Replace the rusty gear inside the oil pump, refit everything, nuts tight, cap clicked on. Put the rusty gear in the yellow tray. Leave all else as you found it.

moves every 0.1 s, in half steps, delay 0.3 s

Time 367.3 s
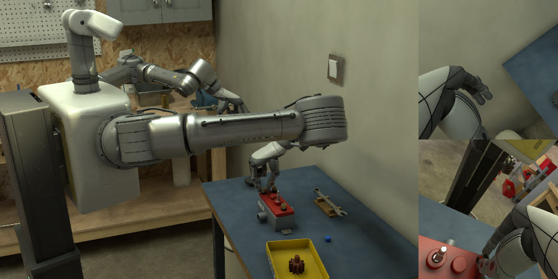C521 R537646529501600499402501520001t516538634i518562635m507548568r489547560e556566447 L517622606500600500404500472068t512492634i525407636m507407635r489457571e418577650

R498496496504570501500t500504499i500495499
R498496496503520500500t500499500i500500499
R498498499500458500500i500500499
R498500499500410500500t500499500i501500499
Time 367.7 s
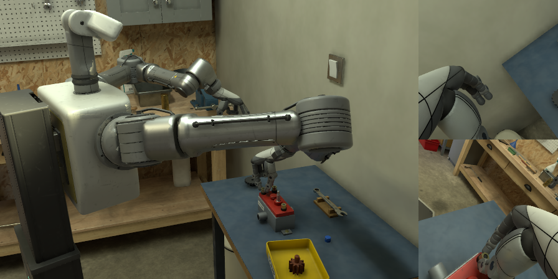C521 R537646529500600499439501579001t517538634i518562635m507548568r489547560e553561434 L517622606500600500404500472068t512492634i525407636m507407635r489457571e418577650

R498500499502388501500t500498500
R497498500500384500500t500497500i500501500e521526599
R497498500498382499500t499496500i499502500
R497498500498382499500t500498500
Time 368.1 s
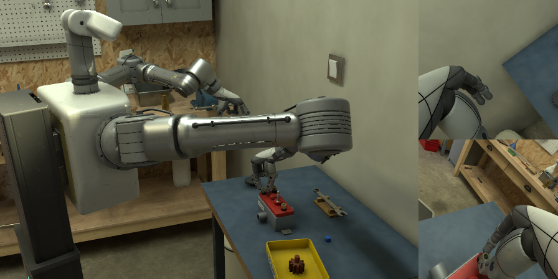C521 R537646529500600500418500558004t516537634i518566635m507548568r489547560e555566440 L517622605500600500404500472068t512492634i525407636m507407635r489457571e418577650

R497498500498382499500t500499500i500503500m500500502r500499502e501496616
R498498499498382499500t500499500i500502500m500499505r500497506
R498498499500382497500r500497507
R498498499498384496500i499500500m499499507r500498507
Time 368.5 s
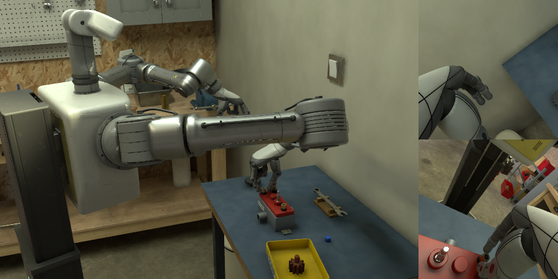C521 R537646529499600501402499478008t516533634i517568635m507548568r489547560e557567461 L517622606500600500404500472068t512492634i525407636m507407635r489457571e418577650

R498498499498382496500i499500500m499500505r500499505
R498498499498382496500m500501504r500500503e483468564
R498498499500382497500m500500502
R498498499500382497500m500500502
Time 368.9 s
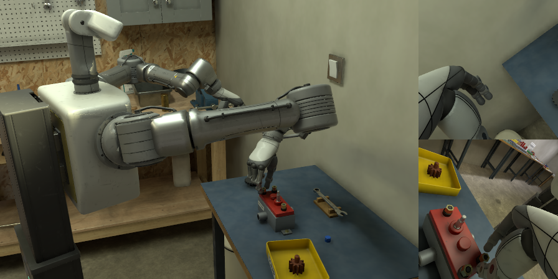C521 R537646529499600501451500413009t516533634i517569635m507547575r489543569e555564477 L517622606500600500404500472068t512492634i525407636m507407635r489457571e418577650

R501498498500384497500m500500502
R501498498500382497500m500500502e489456507
R498498499500382497500
R498498499501384498500i500498500
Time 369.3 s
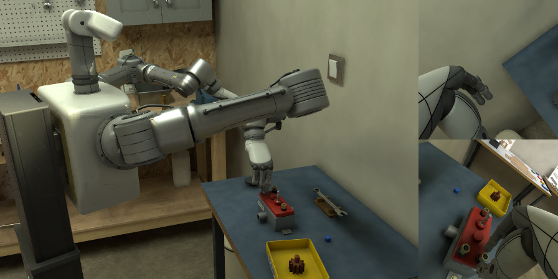C521 R537646529499600501522501402010t516533634i516570635m507547578r489543571e553558483 L517622606500600500404500472068t512492634i525407636m507407635r489457571e418577650

R500498497501384498500t500503501i500495500
R500496497501390498500e499462439
R498496496501430498500t501504500i501495500
R497496497t501506500i501495500
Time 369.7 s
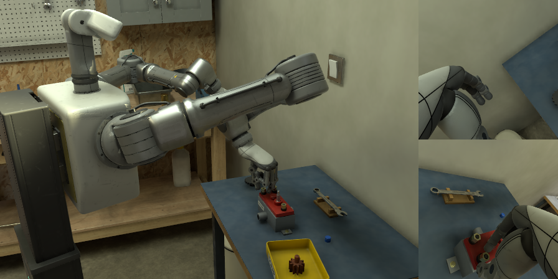C521 R537646529499600500592501460009t516533634i516569636m507547580r489544571e551548478 L516622606500600500404500472068t512492634i525407636m507407635r489457571e418576650

R497498500500496500500i501495500
Rt500501499i500497499
Rt500507498i501491497m500500499r500500499
R498500499502508501500t501515495i502484494m500500497r500500497
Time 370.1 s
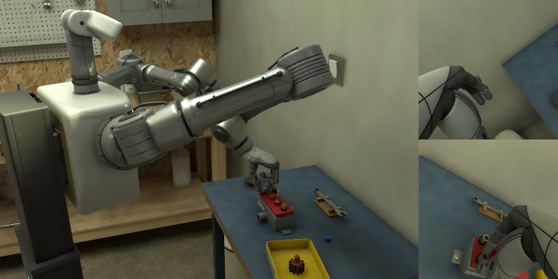C521 R537646529500600500600500501002t516537635i517564636m507547580r489544571e551544472 L517622605500600500404500472068t512492634i525407636m507407635r489457571e418577650

R500498497502546501500t503526489i505474488m500500496r500500497
R498498499500590500500t504534483i507466481r500500497
R498500499498612499500t504534483m500500497r500500497
R497498500498616499500t504535483i507466482m500500497r500500497e500540550
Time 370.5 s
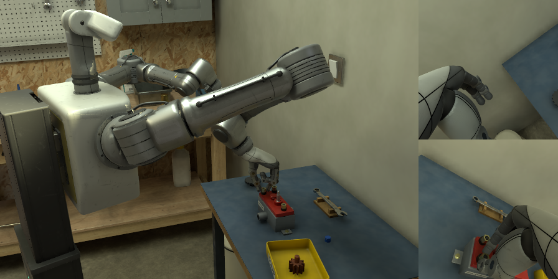C521 R537646529499600500600501496000t516538634i517562636m507547578r489544569e551546474 L517622606500600500404500472068t512492634i525407636m507407635r489457571e418577650

R498498499500616500500t504535483m500500497r500501497
R498498499500614500500t504535483m500500497r500501497
R498498499500598500500t504534483m500500497r500501497
R500498497500580500500t504534483m500500497r500501497
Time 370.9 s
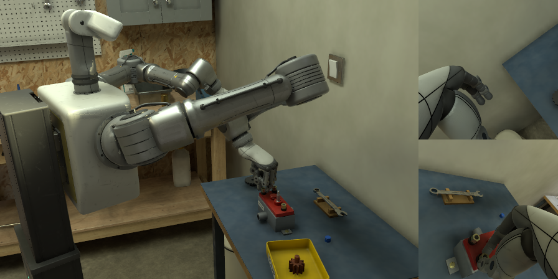C521 R537646529500600500568500426000t517539634i517561635m507547574r489544565e552554484 L517622606500600500404500472068t512492634i525407636m507407635r489457571e418576650

R501498498502570501500t504534483m500500497
R500498497502566501500t504534483m500501497r500501499
R500498497501566498500t504534484i507465481r500501499e506514484
R500498497501568498500t504534484
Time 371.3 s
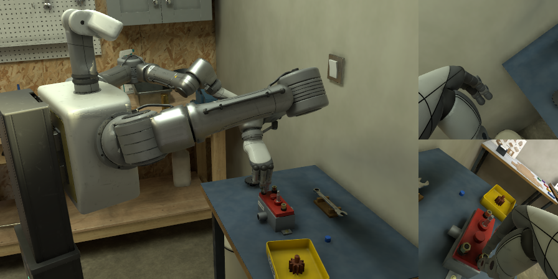C521 R537646529500600499507499400000t517539634i517561635m507547570r489545561e553561482 L517622606500600500404500472068t512492634i525407636m507407635r489457571e418577650

R500498497502568501500t504534483
R500498497502568501500t504534483
R500498497502566501500t504534483
R500498497501566498500t504534484
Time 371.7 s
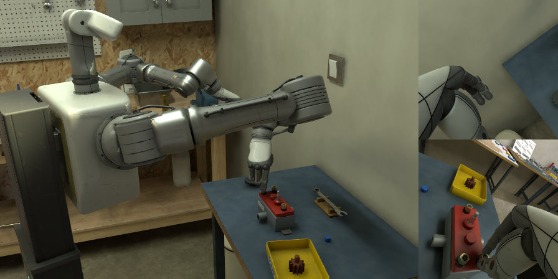C521 R537646529500600499460500409000t517539634i517561635m507548568r489546560e555564477 L517622606500600500404500472068t512492634i525407636m507407635r489457571e418577650

R500498497501568498500t504534484
R500498497503568500500t504534484
R500498497502568501500t504534483
R500498497502568501500t504534483
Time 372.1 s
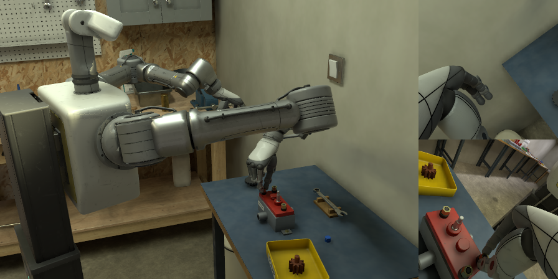C521 R537646529500600499422500438000t517539634i518561635m507548568r489546560e556567469 L517622606500600500404500472068t512492634i525407636m507407635r489457571e418577650

R500498497503568500500t504535483e499496442
R500498497501568498500t504535483
R500498497501568498500t504535483
R500498497503568500500t504535483
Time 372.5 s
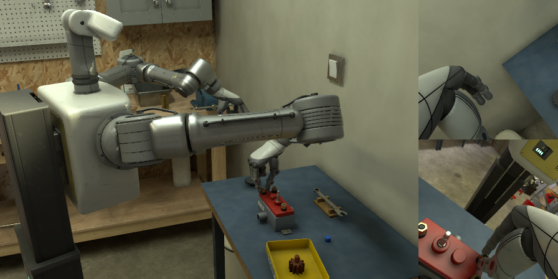C521 R537646529499600499402499482000t517539634i518561636m507548568r489546560e557568457 L517622606500600500404500472068t512492634i525407636m507407635r489457571e418577650

R500498497503568500500t504535483
R500496500503568500500t504534483
R500498506500474500500t503531485i506468482
Rt503527486
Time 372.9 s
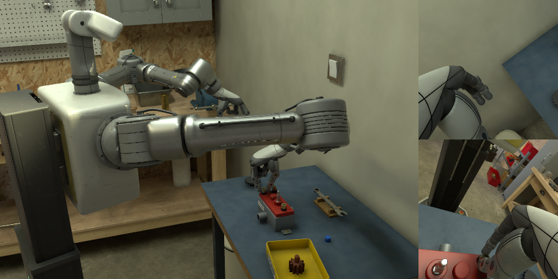C521 R537646528499600499405500530000t517541633i518560635m507548568r489546560e555567444 L517621605500600500404500472068t512492634i525407636m507407635r489457571e418577650

Rt503527487
Rt503527487
Rt503526487i506470483
Rt503527486
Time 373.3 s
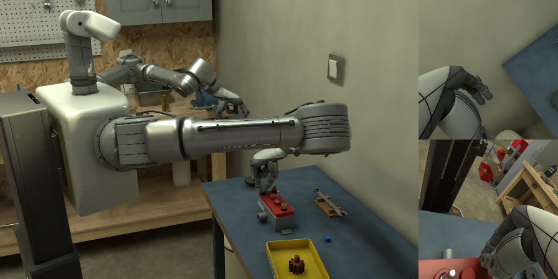C521 R537646527498600498403499526000t518547631i518556634m507548568r489546560e556567446 L517622605500600500404500472068t512492634i525407636m507407635r489457571e418577649

R497498503500500500500t503527486
Rt503527486
Rt503527486i506469482
Rt503527486
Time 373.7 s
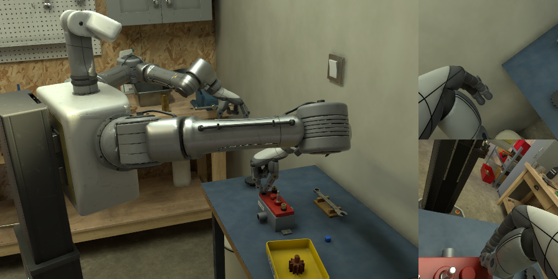C521 R537646527499600498403499526000t518547632i518556634m507548568r489546560e556567446 L517621605500600500404500472068t512492634i525407636m507407635r489457571e418577650

Rt503528486
R497498500500500500500t503528486
Rt506527486i506470482
hold
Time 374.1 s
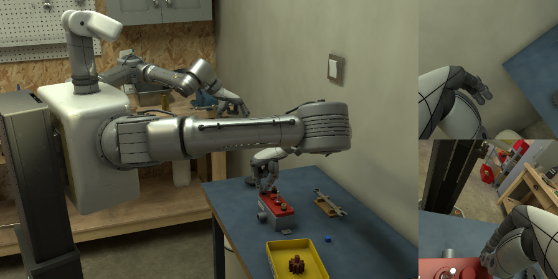C521 R537646527498600497404499526000t518547632i518556634m507548568r489546560e556567446 L517622605500600500404500472068t512492634i525407636m507407635r489457571e418577650

Rt505526485i506471483
R497498500500500500500t505525485i506472483
Rt505524485
Ri506473483
